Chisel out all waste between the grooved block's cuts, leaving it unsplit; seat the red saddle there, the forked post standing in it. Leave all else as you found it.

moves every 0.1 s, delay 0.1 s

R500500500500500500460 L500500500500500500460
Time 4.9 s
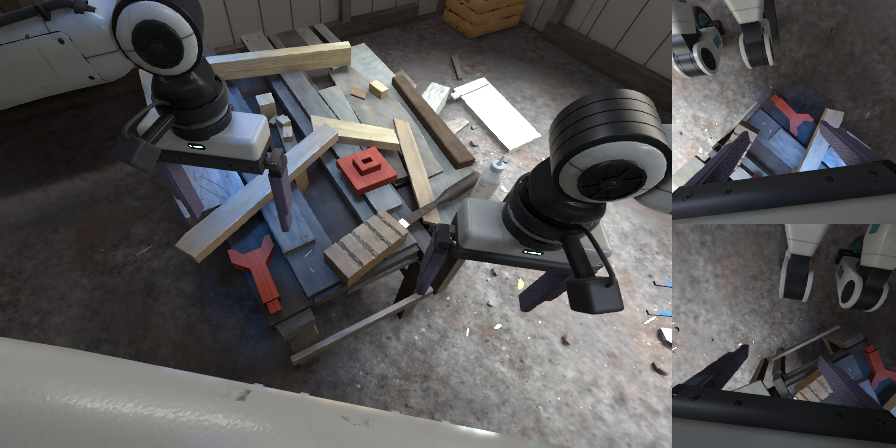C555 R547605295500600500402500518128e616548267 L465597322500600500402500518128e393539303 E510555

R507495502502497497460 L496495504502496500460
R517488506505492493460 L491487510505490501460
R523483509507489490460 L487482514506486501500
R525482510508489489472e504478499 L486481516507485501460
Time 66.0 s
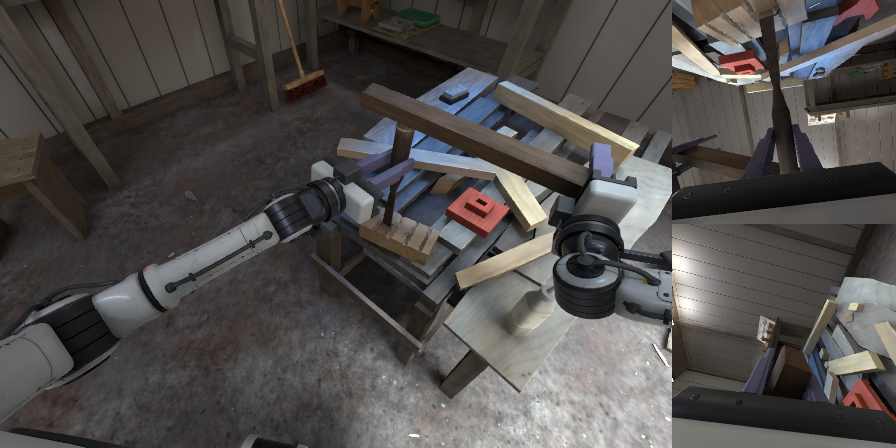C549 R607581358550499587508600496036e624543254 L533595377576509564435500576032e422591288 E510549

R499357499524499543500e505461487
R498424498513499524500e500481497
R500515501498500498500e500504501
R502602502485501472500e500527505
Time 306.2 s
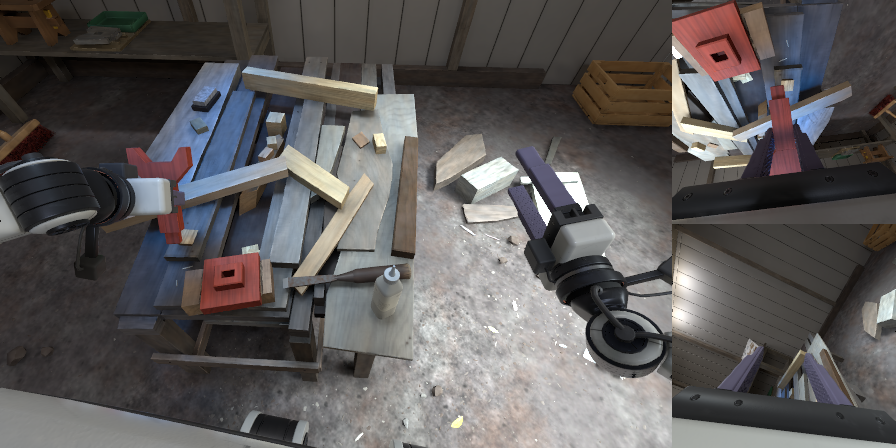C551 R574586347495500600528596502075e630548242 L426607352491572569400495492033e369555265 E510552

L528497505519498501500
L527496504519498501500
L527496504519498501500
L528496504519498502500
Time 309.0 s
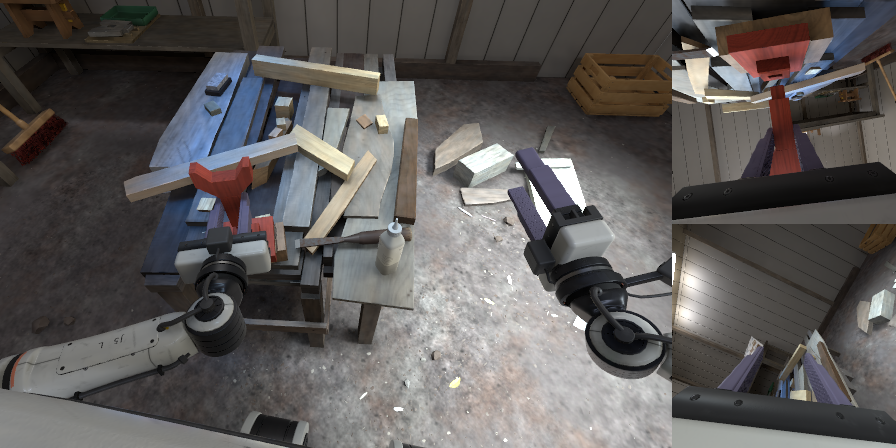C551 R574586347495499600528596502075e630549242 L453610355485520597401500484033e393591264 E510552

hold
hold
hold
L500505499
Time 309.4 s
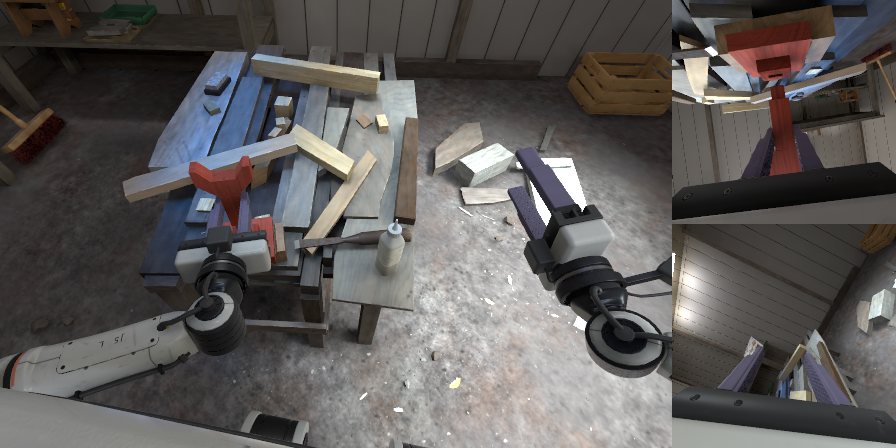C551 R574586347495500600528596502075e630548242 L453610355485520597401500484033e393591263 E510552

L499509498499500500500
L499510498
L500507499
L501506500
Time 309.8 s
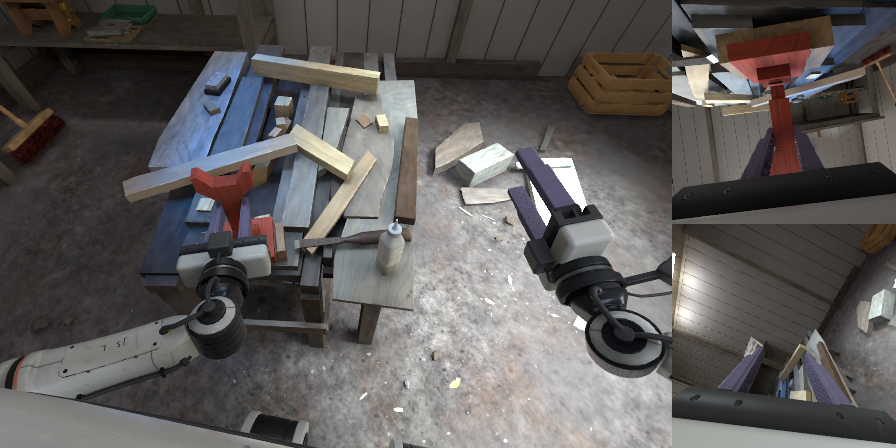C551 R574586347495500600528596502075e630549242 L452614355485521597401500484033e393591263 E510552

L500507500
L500507500
L500508499
L500511499
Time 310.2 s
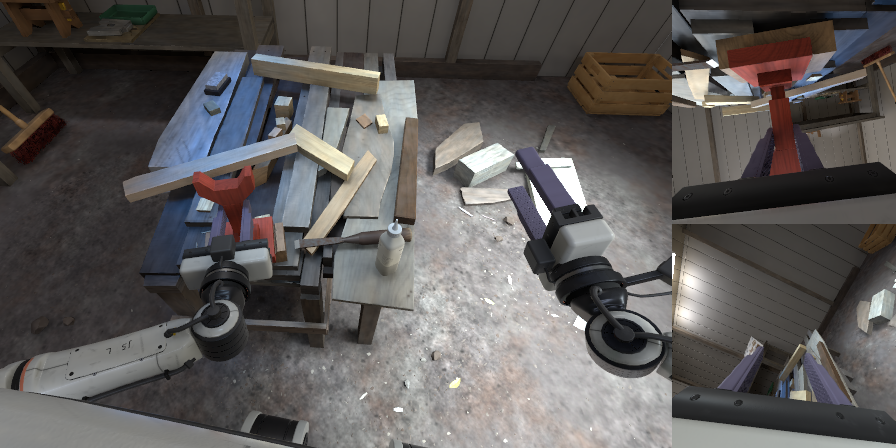C551 R574586347495500600528596502075e630549242 L452616355485520597401500484033e394592262 E510552

L500511499
L500509499
L500508499
L500505499
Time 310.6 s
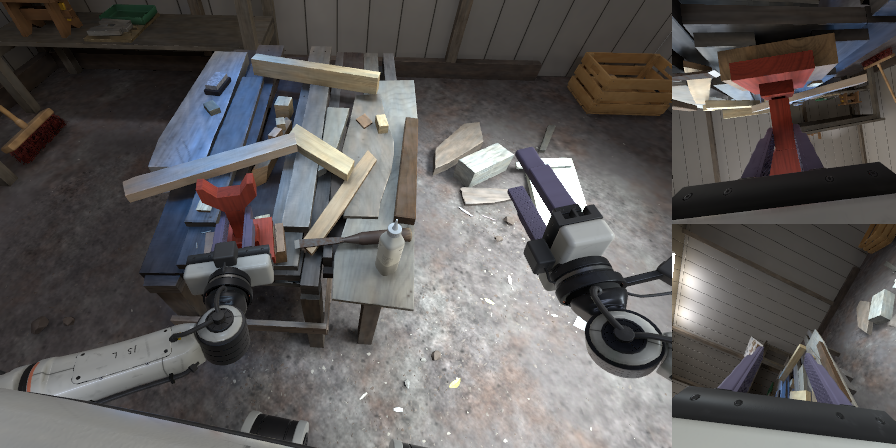C551 R574586347495500600528596502075e630548242 L452620355485521597401500484033e394593261 E510552

hold
hold
R500500500500500500540 L499500499499500500540
R500500500500500500540 L499499498499500500540
R500500500500500500540 L499498498499500500540
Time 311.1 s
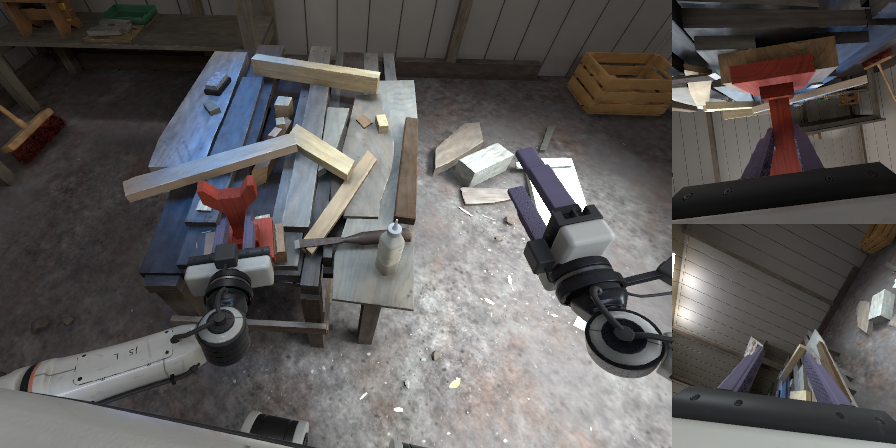C551 R574586347495500600528596502076e630548242 L452621355485521597401500484034e395593261 E510552

R500500500500500500540 L500498497500500500536
R500500500500500500519 L503497486
L506493473e497501492
L506484467e495499491
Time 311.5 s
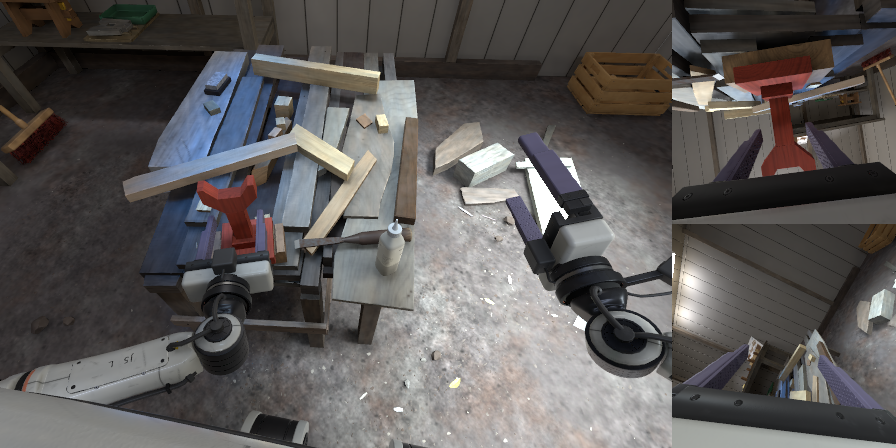C551 R574586347495500600528596502128e630549242 L453620350485521597401500485080e394593260 E510552

L504474469500500500540
L503463476500500500540
L503454484500499500527
L502450487e502500506
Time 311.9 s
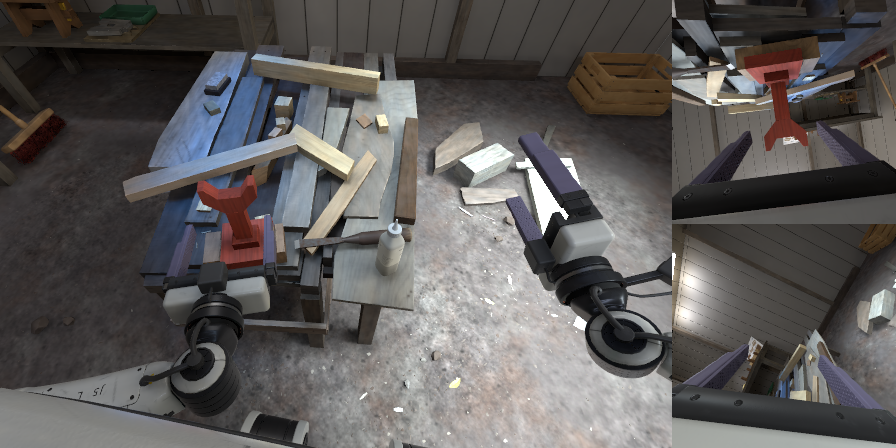C551 R574586347495500600528596502128e630549242 L455607338485522596401500485120e391592256 E510552

L502453488e504501509
L501471493501500501500e504502505
L500489498
hold
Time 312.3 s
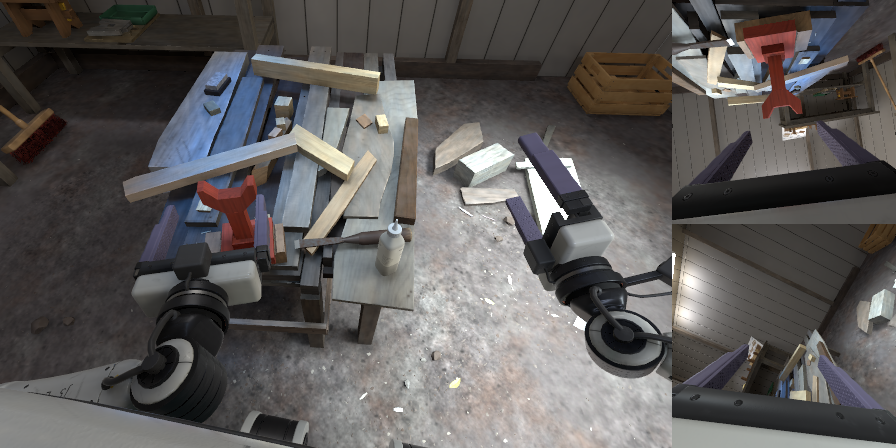C551 R574586347495500600528596502128e630549242 L455591334485522596401500485120e393592259 E510552

hold
hold
hold
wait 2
L501501501
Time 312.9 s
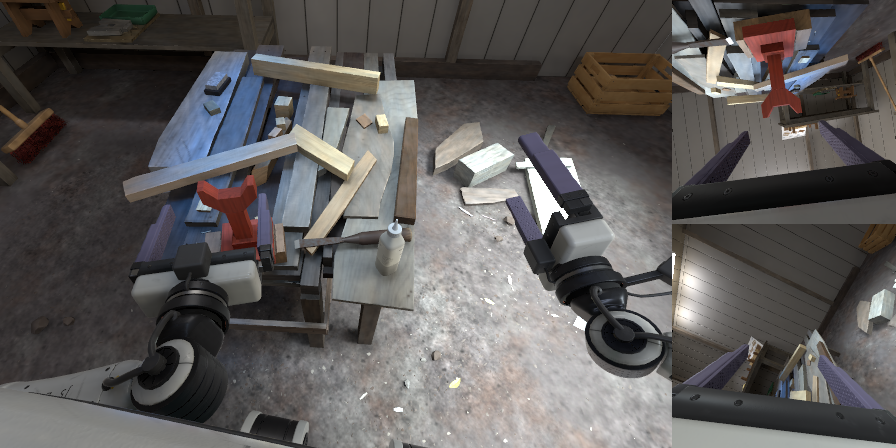C551 R574586347495500600528596502128e630548242 L455591334485521596401500484128e393592258 E510552

R500501501
hold
R500500500
hold
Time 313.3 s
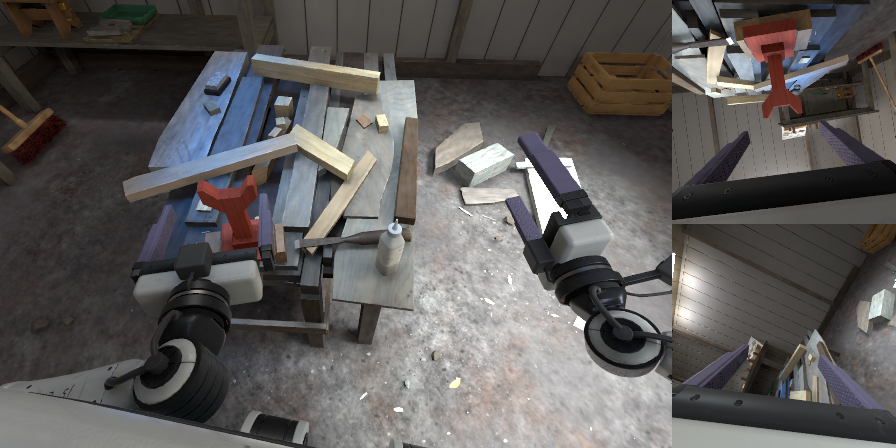C551 R574587347495500600528596502128e630549242 L455591334485521596401500484128e393593258 E510552

hold
hold
hold
hold
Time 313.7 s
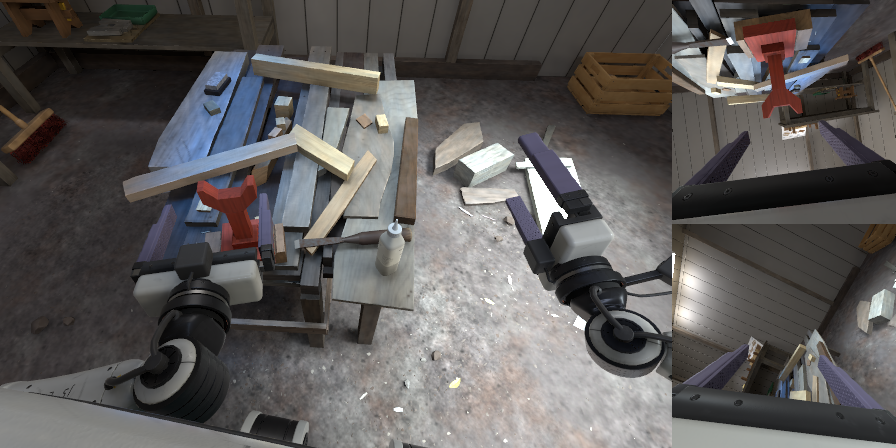C551 R574587347495500600528596502128e630549242 L456591334485521597401500484128e393593258 E510552

hold
hold
hold
hold
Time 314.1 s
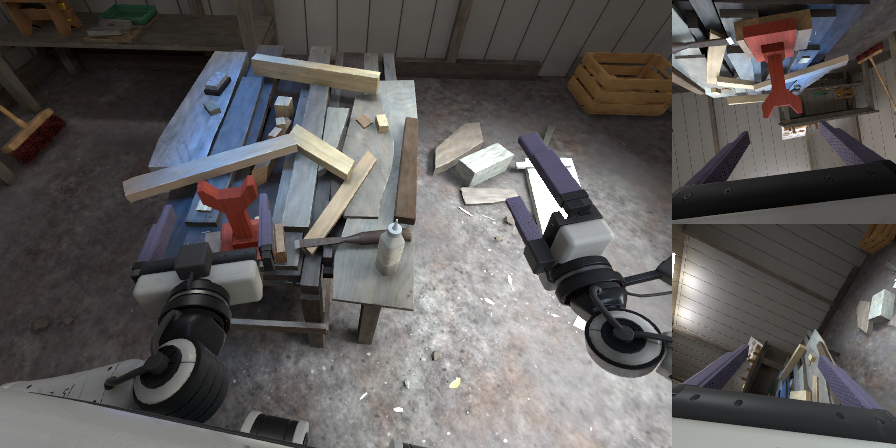C551 R574587347495500600528596502128e630549242 L456591334485521597401500484128e393593258 E510552

done
